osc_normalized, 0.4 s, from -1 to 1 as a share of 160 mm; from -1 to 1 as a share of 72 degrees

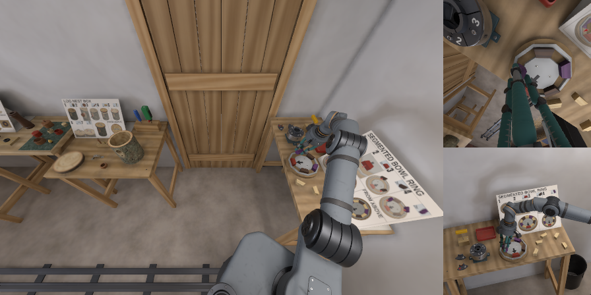R 758 132 80, 13 17 -98, 39 -92 -11, 32. Base. Camera 3 212 821, 52 35 -78, 57 -82 0

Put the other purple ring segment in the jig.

[0.019, 0.021, -0.048, 0.000, 0.000, 0.000, 0.64, 0.000, 0.000, 0.000]
